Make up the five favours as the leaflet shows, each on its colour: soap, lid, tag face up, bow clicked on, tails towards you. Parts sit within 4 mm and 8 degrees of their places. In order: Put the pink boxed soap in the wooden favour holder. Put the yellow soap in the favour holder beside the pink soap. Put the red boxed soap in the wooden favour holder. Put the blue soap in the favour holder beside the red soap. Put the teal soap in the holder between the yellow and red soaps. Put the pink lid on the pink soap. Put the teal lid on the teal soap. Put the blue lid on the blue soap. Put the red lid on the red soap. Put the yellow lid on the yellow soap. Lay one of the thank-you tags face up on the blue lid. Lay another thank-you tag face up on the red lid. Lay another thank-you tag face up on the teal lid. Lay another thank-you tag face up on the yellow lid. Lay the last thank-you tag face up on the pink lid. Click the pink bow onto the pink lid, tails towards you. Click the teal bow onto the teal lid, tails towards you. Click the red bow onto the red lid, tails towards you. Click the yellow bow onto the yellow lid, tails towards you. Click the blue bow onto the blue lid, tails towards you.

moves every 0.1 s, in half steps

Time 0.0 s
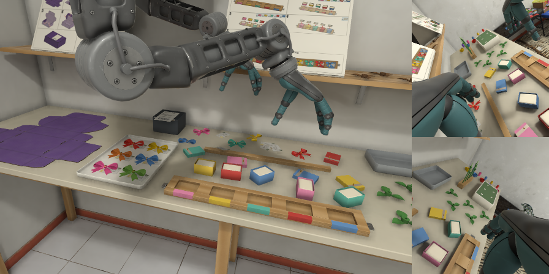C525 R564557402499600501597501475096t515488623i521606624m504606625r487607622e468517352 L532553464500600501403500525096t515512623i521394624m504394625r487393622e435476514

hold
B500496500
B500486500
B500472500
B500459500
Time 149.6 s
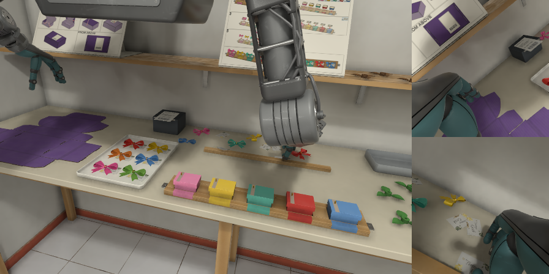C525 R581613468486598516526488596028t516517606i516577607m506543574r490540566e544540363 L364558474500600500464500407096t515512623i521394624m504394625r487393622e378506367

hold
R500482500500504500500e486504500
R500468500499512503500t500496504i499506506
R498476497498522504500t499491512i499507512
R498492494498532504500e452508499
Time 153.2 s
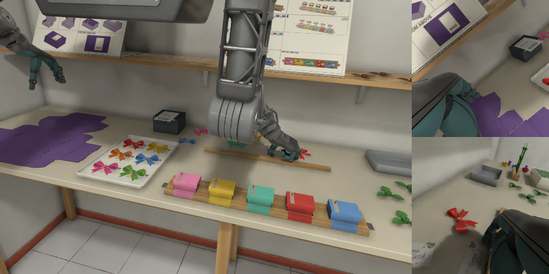C525 R581616464507594533597502474042t515507619i515586620m506543574r490540566e520544374 L364558474500600500463500407096t515512623i521394624m504394625r487393622e378506367

R500514500t500502498i500497496e521500496
R500514500t500501500i500499500e519500497
R499516498t500505499i500495499m500500499r500500499e519502497
R499516498t500509499i501492499m500500497r500500497e519502497
R499518498t500511498i501491499e519500500
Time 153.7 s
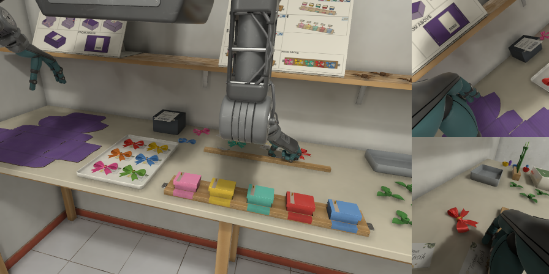C525 R581617465507594534597502474035t516511616i515580617m506543572r490540564e525544373 L365558474500600500464500407096t515512623i521394624m504394625r487393622e378506367

R496518498m500500497r500500497e519500500
R497518495i500496499m500500497r500500497e518500498
Rm500500497
R497516495t499507499i500497499m500500497r500500497
R498512501
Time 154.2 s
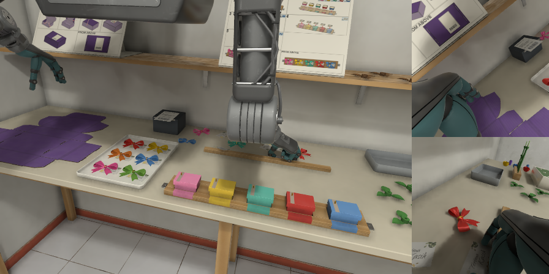C525 R581618465507594534597502474032t517513615i516577615m506543568r490540560e528544372 L364558474500600500464500407096t515512623i521394624m504394625r487393622e378506367

R500508504t499508498i500496498m500500497r500501497
R501502509
R502496511
R501486509m500501498r500501499
R501478502t500506498i501494498m500501498
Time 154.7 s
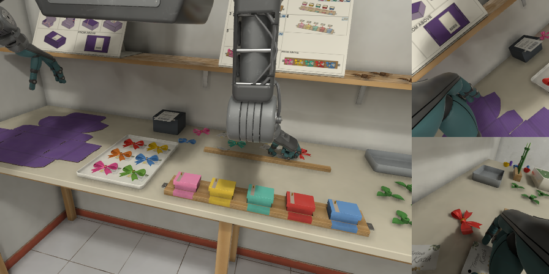C525 R582616467507594533597502474032t516514614i515579614m506544565r490541557e528544374 L364558474500600500464500407096t515512623i521394624m504394625r487393622e378506367

R500472493r500501499
R504470483m500501498r500501499
R507472462m500501499r500501499
R513476438
R516480417e506478420
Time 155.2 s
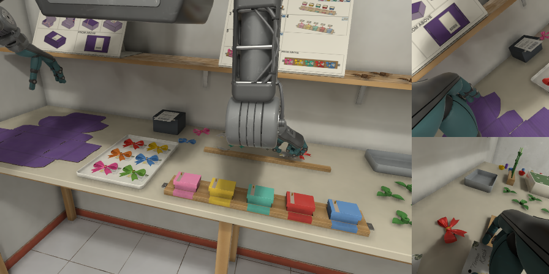C525 R583609457507594533597502474033t515514613i516579614m506545563r490543556e527543365 L364558474500600500463500407096t515512623i521394624m504394625r487393622e378506367

R520482404
R521482399
R520482397
R518482398500498500500e504454412
R521482399e505448414
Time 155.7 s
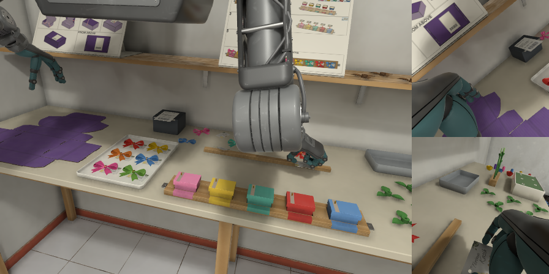C525 R589603430507594533597502475033t515514613i516579614m506545563r490543556e528533342 L364558474500600500464500407096t515512623i521394624m504394625r487393622e378506367

R523484398e500444422
R520488397e496440427
R519490396e495436432
R520490397e494436438
R521492402e494438445
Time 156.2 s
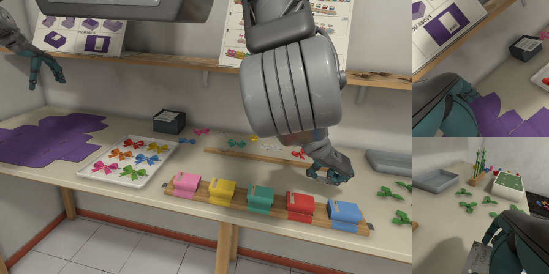C525 R594600405507594533597502475033t515514613i516579614m506545563r490543556e527517322 L364558474500600500463500407096t515512623i521394624m504394625r487393622e378506367

R518494408e493442455
R516500421e493452467
R514504437t501507499
R508506457
R503506472
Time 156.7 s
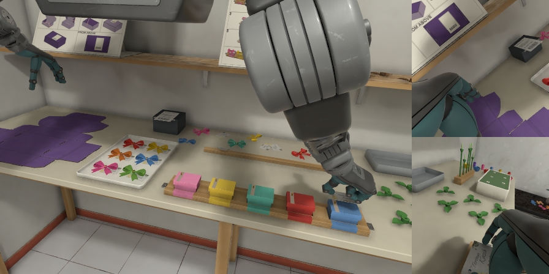C525 R597600385507594534597502475033t516514613i516579614m506545563r490543556e525506314 L364558474500600500463500407096t515512623i521394624m504394625r487393622e378506367

R503504486
hold
hold
hold
R499504498
R501508497498498501500
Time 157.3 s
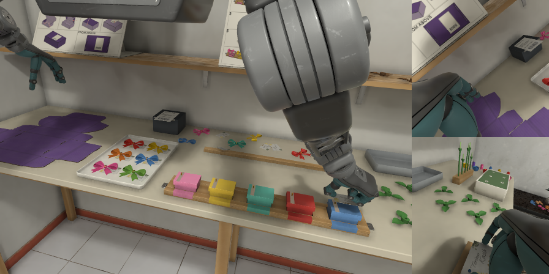C525 R598601384507594533597501475033t516514613i516579614m506545563r490543556e525505314 L364558474500600500463500407096t515512623i521394624m504394625r487393622e378506367

R502510496
R503510498
R501512497
R500512500
R500510500
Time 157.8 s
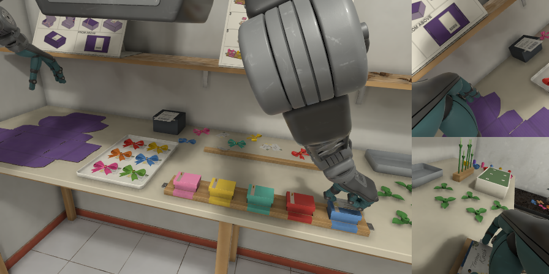C525 R598604383506594533597502476033t516514613i516579614m506545563r490543556e525506315 L364558474500600500463500407096t515512623i521394624m504394625r487393622e378506367

R500510500
hold
hold
hold
R500504500
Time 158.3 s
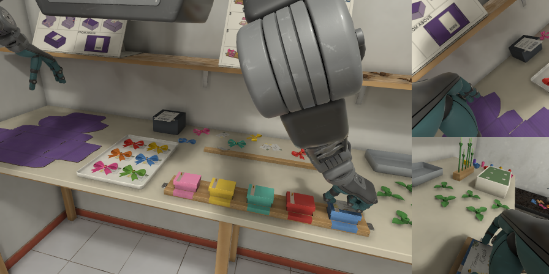C525 R598605383507594533597502476033t516514613i516579614m506545563r490543556e525507315 L364558474500600500463500407096t515512623i521394624m504394625r487393622e378506367

R500510500t501505499i500495498
Rt500502500i500498500
R500500500t500499502i500501502
R500496500t499499503i500502505
R499492503t499499499i500502500m500498512r500497510
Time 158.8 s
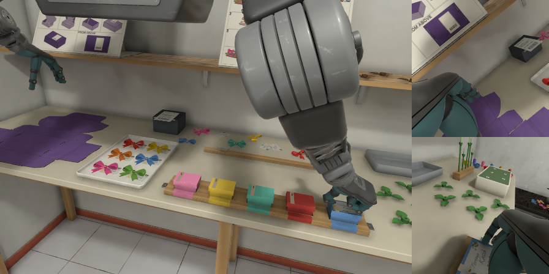C525 R598606383507594533597502476034t516513614i516579615m506545563r490543556e525508316 L364558474500600500463500407096t515512623i521394624m504394625r487393622e378506367

R497490514500498500500t499503497i500499498m500498510r500498509e514496496
R496488531498496501500t500507496i501494495m500499505r500499505e519502500
R493492549498494501500t500508498i500493497m500500497r500501497e520514509
R488496567498492501500t500500496i500500494m500500502r500500502e520526520
R486500582498490501500t500495500i499505500m500500504e525536529
